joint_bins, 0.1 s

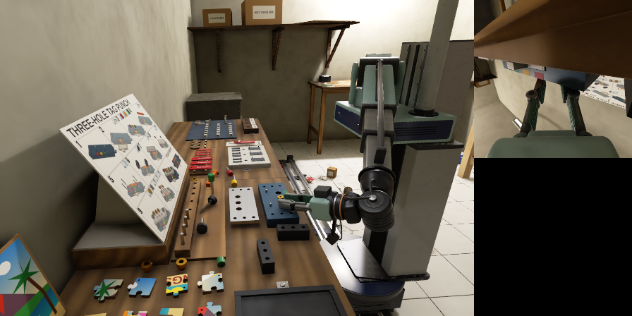R joints -65 69 102 116 -73 -99 -66, 490 429 44, 74 -63 -22, 65 76 0, 25. Torso joints 687. Base. Camera 648 1079 443, -3 -93 -37, -100 5 -3

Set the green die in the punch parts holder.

128 131 127 127 127 127 125 66 128 128 128 128
